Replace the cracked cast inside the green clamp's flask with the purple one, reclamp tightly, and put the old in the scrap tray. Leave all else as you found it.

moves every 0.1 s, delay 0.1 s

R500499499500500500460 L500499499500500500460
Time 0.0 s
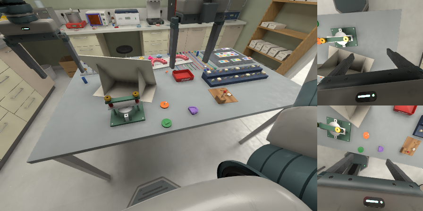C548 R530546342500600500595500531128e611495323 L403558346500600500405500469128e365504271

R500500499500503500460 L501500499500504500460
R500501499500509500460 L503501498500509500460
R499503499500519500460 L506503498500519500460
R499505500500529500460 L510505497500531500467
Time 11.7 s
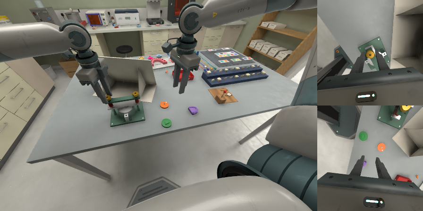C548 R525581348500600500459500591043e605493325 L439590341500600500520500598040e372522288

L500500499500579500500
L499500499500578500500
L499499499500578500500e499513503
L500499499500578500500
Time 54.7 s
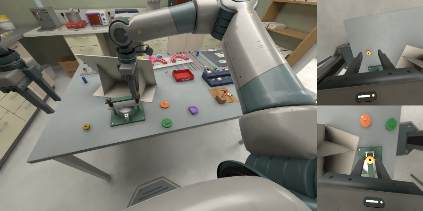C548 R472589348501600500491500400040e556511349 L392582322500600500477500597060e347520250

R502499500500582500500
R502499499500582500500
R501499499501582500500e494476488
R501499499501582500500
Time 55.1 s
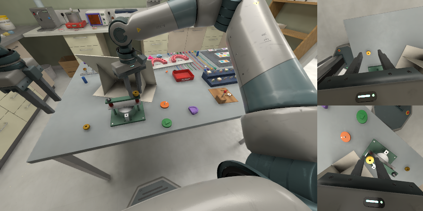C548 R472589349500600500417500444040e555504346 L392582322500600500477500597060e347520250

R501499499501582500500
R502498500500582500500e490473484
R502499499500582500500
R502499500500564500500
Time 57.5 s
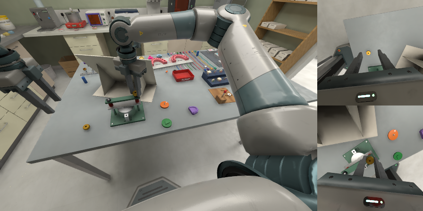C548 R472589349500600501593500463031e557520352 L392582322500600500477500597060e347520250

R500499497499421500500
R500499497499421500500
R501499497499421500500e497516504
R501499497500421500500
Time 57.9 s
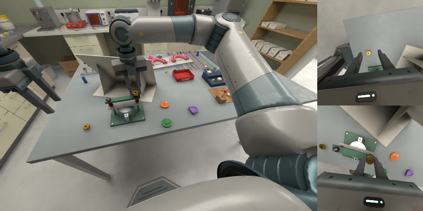C548 R472588349500600500589500546031e557525353 L392582322500600500477500597060e347520250

R501499498500435500500
R501499498500458500500
hold
hold
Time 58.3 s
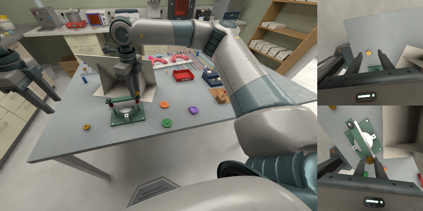C548 R472589349500600500536500593031e557529354 L392582322500600500477500597060e347520250

hold
hold
R502499498500504500510
R502499498500523500509
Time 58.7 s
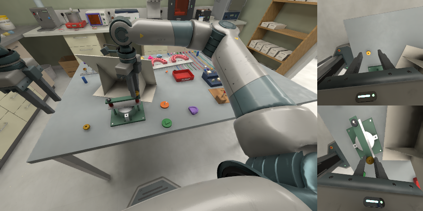C548 R472589349500600500530500595031e557529354 L392582322500600500477500597060e347520250

R502499498500546500500e500491498
R501499500500565500500
R501499500500574500500
R501500500500577500500
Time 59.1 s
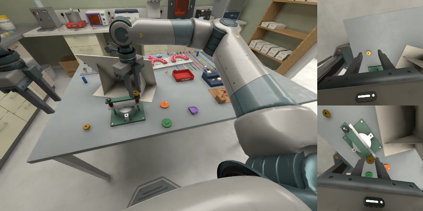C548 R472589348500600500563500577040e557527354 L392582322500600500477500597060e347520250

R501499499500578500500e500487497
R501499499500578500500
R502499499500578501500e500485496
R501499499500578501500
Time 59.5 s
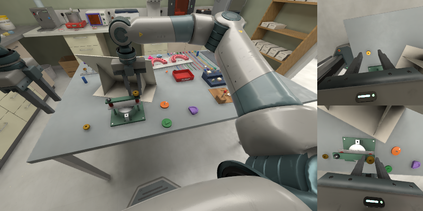C548 R472589348501600500600499504040e557523353 L392582322500600500477500597060e347520250

R502499499500578500500e500483495
R501499499500578500500
R501499499500578500500
R501499499501578500500
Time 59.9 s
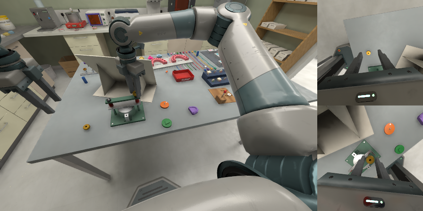C548 R472589348500600500569500427040e557517351 L392582322500600500477500597060e347520250

R501499499500578500500e498482493
R502499500500579500500
R501499500500580501500
R502499500501581500500
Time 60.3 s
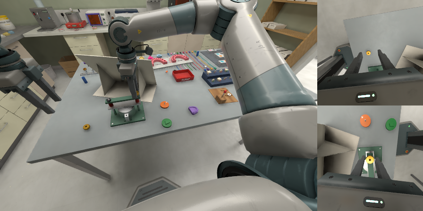C548 R472589348501600500491500400040e556511349 L392582322500600500477500597060e347520250

R502499499501581500500e495478490
R501499499501582500500
R501499499500582500500
R501499499500582500500e492476488
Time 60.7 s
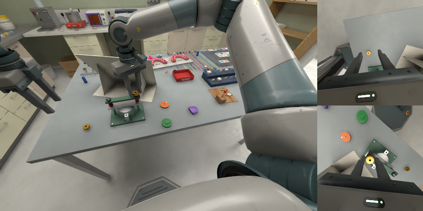C548 R472589348500600500417500444040e555504346 L392582322500600500477500597060e347520250

R502499500500582500500
R502498500501582500500
R502499499501582500500
R501499499500564500500
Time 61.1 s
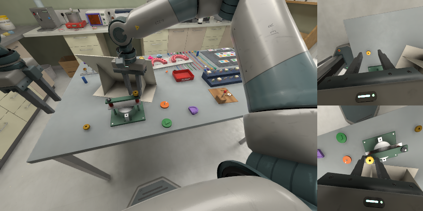C548 R472589349500600500405500530040e553496342 L392582322500600500477500597060e347520250

R501499500500518500500e496495496
R501499500500471500483
R501499500500439500500
R501499499500425500500
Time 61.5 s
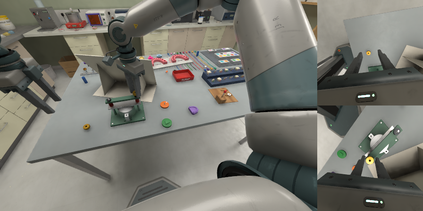C548 R472589349500600500422500563035e552492340 L392582322500600500477500597060e347520250

R501499500500420501500
R501499500500418501500e507528516
R500499500500417501500
R500499500500417501500
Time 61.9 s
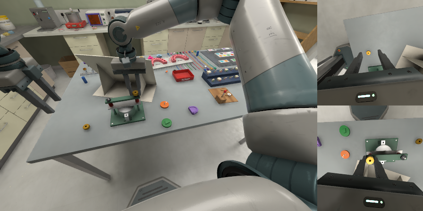C548 R472589348501600500401501485031e555501344 L392582322500600500477500597060e347520250

R500499500499417500500
R499499500499418500500e502524510
R499499500499419500500
R499499500500420501500
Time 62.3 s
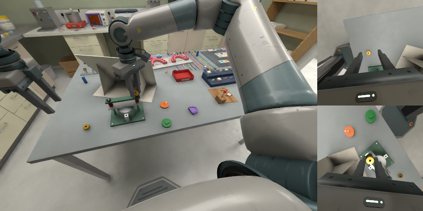C548 R472589348501600500450501413031e556509348 L392582322500600500477500597060e347520250

R499499499499421501500
R499499499499421501500e502522508
R499499499499421501500
R499499498499421501500
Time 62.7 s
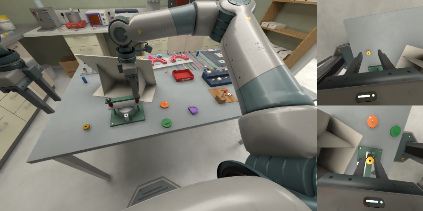C548 R473589349501600501533500406031e557515350 L392582322500600500477500597060e347520250

R499499498499421501500e499519506
R499499498499421500500
R499499498499421500500
R500499498499421500500
